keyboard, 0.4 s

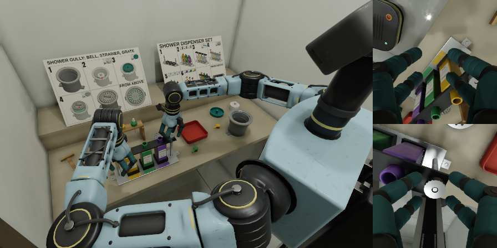R -26 634 634, 0 100 0, 66 0 75, 32, tips 18 -23 131, 19 25 131, -19 22 131, -19 -25 131. L -199 609 438, 0 100 0, -90 0 44, 31, tips 18 23 131, 19 -24 131, -19 -25 131, -19 24 131. Base. Camera 778, 4 66 75, 100 -6 0

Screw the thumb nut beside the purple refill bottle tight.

R> d9 s1 q19 index 0 -3 0 ring 0 4 0
